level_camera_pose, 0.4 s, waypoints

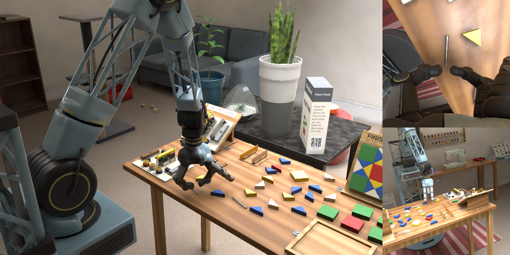R 2 722 1081, 3 100 2, 92 -3 39, 16, tips 0 -21 158, 30 125 157, 0 19 160, -30 125 157. Base. Camera 754, -1 41 91, 100 2 0
R500680520503600502592497539016t500500500i500500500m500500500r500500500 B500500500

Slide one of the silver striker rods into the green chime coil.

R501687520503600502592497539016t500500501i500499501
